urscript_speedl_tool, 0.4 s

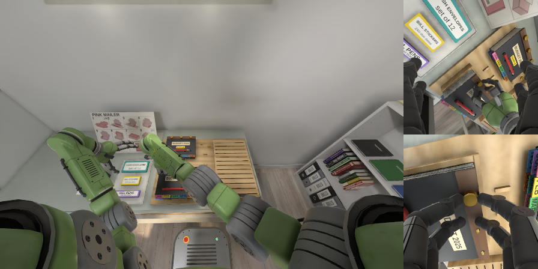R -199 741 344, 11 99 -1, 15 0 99, 17, tips 18 -16 147, 18 17 147, -18 13 146, -18 -15 146. L -386 594 340, 21 93 31, 53 -37 76, 126, tips 18 74 147, 18 -74 147, -18 -74 147, -18 74 147. Base. Camera 859, 0 77 63, 100 0 0

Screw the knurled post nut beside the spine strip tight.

speedl(in_tool([0.003, -0.014, 0.001, 0.08, -0.01, 0.74]), a=5) # right
rq_move(255) # right
set_thumb([0.000, 0.012, -0.004]) # right
set_index([0.000, -0.017, -0.007]) # right
set_middle([0.000, -0.015, -0.006]) # right
set_ring([0.000, 0.016, -0.005]) # right
speedl(in_tool([0.000, 0.000, 0.000, 0.00, 0.00, 0.00]), a=5) # left
rq_move(0) # left
set_thumb([0.000, 0.000, 0.000]) # left
set_index([0.000, 0.000, 0.000]) # left
set_middle([0.000, 0.000, 0.000]) # left
set_ring([0.000, 0.000, 0.000]) # left
set_base([0.000, 0.000, 0.000])
